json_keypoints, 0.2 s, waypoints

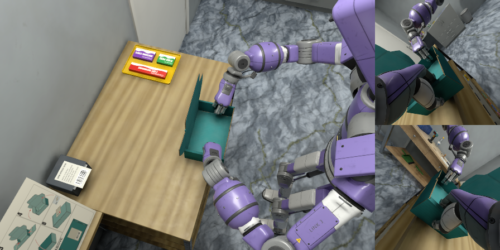R 460 -112 899, 25 9 -96, 0 100 9, 6, tips 15 37 123, 23 57 124, 6 58 125, -10 44 55. L 444 118 902, 26 -7 -96, -9 99 -9, 17, tips 15 -31 124, 23 -63 126, 7 -62 125, -10 -40 65. Base. Camera 379 554 1994, 15 -45 -88, -96 -29 -2
{"right": {"points": [430.1, -122.1, 1014.9, 460.3, -124.6, 898.1, 460.4, -99.1, 900.4], "thumb": [15.0, 36.9, 123.3], "index": [22.5, 57.3, 123.7], "middle": [6.3, 57.8, 124.7], "ring": [-9.9, 43.7, 54.7]}, "left": {"points": [412.3, 126.2, 1017.4, 442.1, 136.7, 900.1, 445.5, 99.7, 903.6], "thumb": [15.1, -30.5, 124.4], "index": [23.4, -63.3, 125.8], "middle": [6.6, -62.4, 125.0], "ring": [-10.0, -39.7, 64.9]}, "base": [0.0, 0.0, 0.000]}

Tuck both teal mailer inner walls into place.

{"right": {"points": [431.2, -123.1, 1010.2, 459.8, -123.4, 893.2, 460.0, -103.1, 895.0], "thumb": [16.2, 46.4, 120.2], "index": [22.9, 55.4, 123.2], "middle": [6.0, 52.8, 122.6], "ring": [-9.9, 43.3, 55.4]}, "left": {"points": [396.5, 124.7, 1016.4, 424.5, 136.1, 898.7, 428.0, 99.0, 901.9], "thumb": [15.1, -30.7, 124.4], "index": [23.9, -63.8, 125.2], "middle": [6.6, -62.7, 124.6], "ring": [-10.0, -40.6, 72.9]}}
